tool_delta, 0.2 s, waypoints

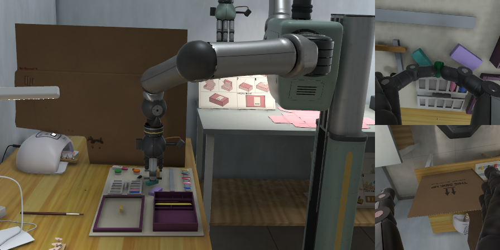R 143 132 1674, 0 100 0, -2 0 -100, 126, tips 0 -75 145, 23 74 147, 0 74 147, -23 74 147. L -91 530 1274, 0 100 3, 5 3 -100, 6, tips 0 14 128, 23 -91 137, 0 -10 130, -23 -91 138. Base. Camera 565, 1 27 96, 100 -3 0

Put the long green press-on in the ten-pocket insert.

R500500500 L466508501500500500496t500499499i500500500m500502498r500500500 B500500500
